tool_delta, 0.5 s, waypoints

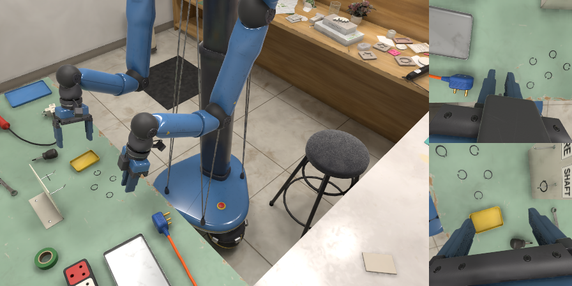R -465 829 813, -7 93 -35, -71 -29 -64, 94. L -247 832 626, -31 93 -21, -54 0 84, 20. Base. Camera 1018, 2 72 70, 100 -2 0

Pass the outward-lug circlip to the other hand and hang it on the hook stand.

done
